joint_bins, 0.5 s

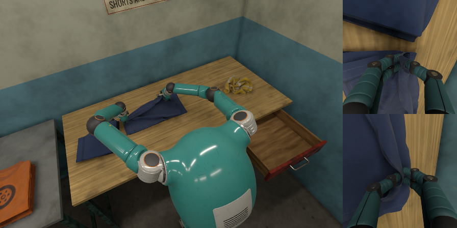R joints 89 32 -66 57 52 -56 51, 746 -95 838, 59 7 -81, 81 -3 59, 0, tips 0 -5 146, 12 12 147, -12 11 146. L joints 112 56 -115 78 -87 42 49, 662 253 839, 38 1 -93, 93 0 38, 2, tips 0 18 145, 12 -2 146, -12 -1 145. Torso joints 440. Base. Camera -338 269 1871, 63 -24 -73, -43 -90 -8

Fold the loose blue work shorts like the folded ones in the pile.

127 128 128 128 128 129 128 0 128 128 128 128 128 128 128 128 128 130 135 124 143 118 125 140 0 128 128 128 128 128 128 128 128 128 128 128 128 128
